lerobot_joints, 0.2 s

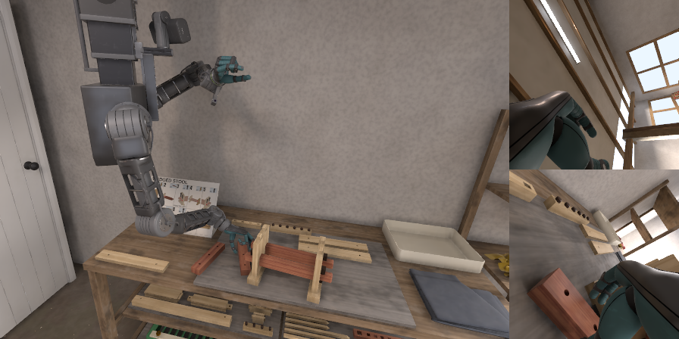R joints 6 7 -49 74 -46 -66 68, 454 -109 61, 14 -38 -92, 97 -11 20, 58, tips 15 10 124, 23 83 126, 6 83 125, -10 41 66. L joints 120 14 -95 110 -33 -27 84, 391 -264 851, 69 -72 0, 64 61 -47, 22, tips 16 -21 124, 15 -72 125, 7 -43 74, -10 -40 66. Torso joints 590. Base. Camera 149 -1100 842, 31 89 -34, 95 -32 4
{"right_j1.pos": 5.5, "right_j2.pos": 7.4, "right_j3.pos": -48.8, "right_j4.pos": 73.6, "right_j5.pos": -46.4, "right_j6.pos": -65.9, "right_j7.pos": 68.4, "right_grip.pos": 60, "right_thumb_x.pos": 15.2, "right_thumb_y.pos": 10.3, "right_thumb_z.pos": 124.2, "right_index_x.pos": 23.4, "right_index_y.pos": 83.2, "right_index_z.pos": 125.6, "right_middle_x.pos": 6.0, "right_middle_y.pos": 83.1, "right_middle_z.pos": 125.1, "right_ring_x.pos": -10.0, "right_ring_y.pos": 40.5, "right_ring_z.pos": 65.6, "left_j1.pos": 120.2, "left_j2.pos": 14.0, "left_j3.pos": -95.0, "left_j4.pos": 110.1, "left_j5.pos": -33.3, "left_j6.pos": -27.1, "left_j7.pos": 83.8, "left_grip.pos": 23, "left_thumb_x.pos": 15.6, "left_thumb_y.pos": -21.0, "left_thumb_z.pos": 124.4, "left_index_x.pos": 14.9, "left_index_y.pos": -72.4, "left_index_z.pos": 125.5, "left_middle_x.pos": 6.6, "left_middle_y.pos": -43.3, "left_middle_z.pos": 74.2, "left_ring_x.pos": -9.8, "left_ring_y.pos": -40.4, "left_ring_z.pos": 66.1, "t1.pos": 590.0, "forward.pos": 0.0, "left.pos": 0.0, "turn_left.pos": 0.0}

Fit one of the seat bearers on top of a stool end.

{"right_j1.pos": 6.1, "right_j2.pos": 7.1, "right_j3.pos": -48.7, "right_j4.pos": 70.5, "right_j5.pos": -47.0, "right_j6.pos": -64.0, "right_j7.pos": 70.4, "right_grip.pos": 60, "right_thumb_x.pos": 15.3, "right_thumb_y.pos": 10.0, "right_thumb_z.pos": 124.2, "right_index_x.pos": 23.4, "right_index_y.pos": 83.4, "right_index_z.pos": 125.6, "right_middle_x.pos": 6.0, "right_middle_y.pos": 83.3, "right_middle_z.pos": 125.1, "right_ring_x.pos": -10.0, "right_ring_y.pos": 40.5, "right_ring_z.pos": 65.7, "left_j1.pos": 120.2, "left_j2.pos": 14.0, "left_j3.pos": -95.0, "left_j4.pos": 110.1, "left_j5.pos": -33.4, "left_j6.pos": -27.1, "left_j7.pos": 83.8, "left_grip.pos": 23, "left_thumb_x.pos": 15.6, "left_thumb_y.pos": -21.0, "left_thumb_z.pos": 124.4, "left_index_x.pos": 14.9, "left_index_y.pos": -72.4, "left_index_z.pos": 125.5, "left_middle_x.pos": 6.6, "left_middle_y.pos": -43.3, "left_middle_z.pos": 74.2, "left_ring_x.pos": -9.8, "left_ring_y.pos": -40.4, "left_ring_z.pos": 66.1, "t1.pos": 590.0, "forward.pos": 0.1, "left.pos": 0.0, "turn_left.pos": 0.0}
